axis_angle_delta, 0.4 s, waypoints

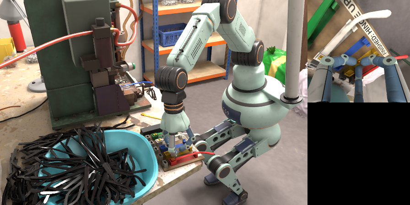R 513 317 14, -1 16 -99, -30 94 15, 12, tips 0 -15 133, 12 7 132, -12 7 132. Base. Camera 847 926 593, -34 -80 -49, -92 40 -3

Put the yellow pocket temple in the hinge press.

position: 0.0 0.0 -0.2; rotation: -0.68 -0.56 0.47 0.5; thumb: 0.0 0.0 0.0; index: 0.0 0.0 0.0; middle: -0.1 0.0 0.0
base: 0.0 0.0 0.0
